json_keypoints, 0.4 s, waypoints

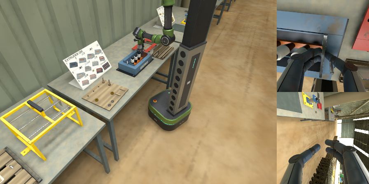R 263 -662 1245, 35 -87 -34, 13 -32 94, 12, tips 0 -15 146, 12 14 147, -12 14 146. L 349 233 945, -9 5 -99, 35 -93 -8, 8, tips 0 14 144, 12 -11 146, -12 -11 146. Base. Camera -912 1248 1846, 58 -45 -68, -61 -79 1
{"right": {"points": [220.6, -557.7, 1286.6, 260.5, -657.2, 1230.3, 264.7, -667.4, 1260.4], "thumb": [0.0, -15.2, 146.0], "index": [11.5, 13.9, 146.6], "middle": [-11.5, 14.0, 146.2]}, "left": {"points": [360.3, 227.1, 1064.8, 354.0, 220.1, 944.4, 344.2, 245.8, 946.5], "thumb": [0.0, 13.6, 144.3], "index": [11.5, -10.9, 145.7], "middle": [-11.5, -11.2, 146.0]}, "base": [0.0, 0.0, 0.000]}

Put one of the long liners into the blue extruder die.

{"right": {"points": [220.5, -557.7, 1286.7, 260.5, -657.2, 1230.6, 264.6, -667.4, 1260.6], "thumb": [0.0, -15.1, 146.0], "index": [11.5, 13.8, 145.9], "middle": [-11.5, 14.1, 146.2]}, "left": {"points": [354.7, 207.7, 1119.2, 354.0, 199.2, 998.5, 347.1, 228.4, 1000.3], "thumb": [0.0, 13.5, 144.1], "index": [11.5, -12.9, 146.6], "middle": [-11.5, -13.3, 145.9]}, "base": [-0.2, 0.2, 0.000]}
